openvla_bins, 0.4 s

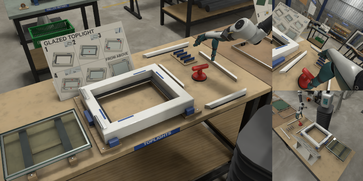R 331 -191 1276, -27 70 67, -59 -66 46, 96, tips 15 -12 123, 21 106 124, 4 106 125, -13 107 122, -28 104 102. Base. Camera 1697, -6 -79 -61

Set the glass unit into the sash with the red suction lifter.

132 126 135 113 140 153 255 128 128 128 128 128 128 128 128 128 128 128 128 128 128 128 128 128 128
